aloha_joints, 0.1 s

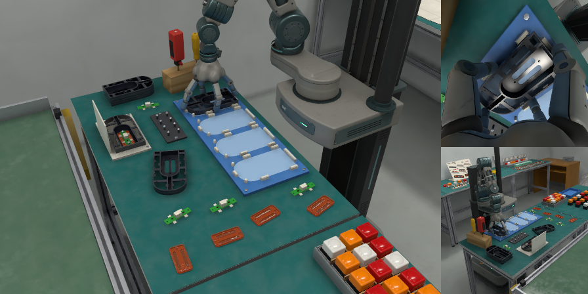R joints 86 -67 16 137 0 27 -107, 324 -254 834, 0 0 -100, 4 100 0, 92, tips 0 -56 157, 100 0 154, 0 55 158, -100 0 155. Torso joints 581. Base. Camera 913 941 1675, -37 -69 -62, -88 47 -1
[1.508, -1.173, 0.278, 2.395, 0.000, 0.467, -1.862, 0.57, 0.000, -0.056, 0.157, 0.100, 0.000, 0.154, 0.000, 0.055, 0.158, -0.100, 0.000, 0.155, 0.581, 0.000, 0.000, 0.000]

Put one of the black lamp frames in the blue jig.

[1.507, -1.172, 0.273, 2.396, 0.001, 0.471, -1.861, 0.59, 0.000, -0.058, 0.157, 0.099, 0.000, 0.154, 0.000, 0.057, 0.158, -0.099, 0.000, 0.154, 0.581, 0.000, 0.000, 0.000]
